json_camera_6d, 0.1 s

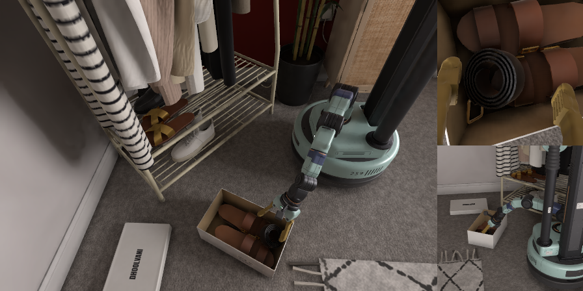R 196 294 876, -38 79 49, -57 -61 55, 100. Camera 988, -9 -65 -76
{"arm": {"position": [0.196, 0.294, 0.876], "rotation": [-0.731, 0.067, -0.679, -0.567, -0.613, 0.550], "gripper": 0.100}}

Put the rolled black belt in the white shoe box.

{"arm": {"position": [0.206, 0.263, 0.861], "rotation": [-0.732, 0.069, -0.677, -0.567, -0.613, 0.551], "gripper": 0.100}}
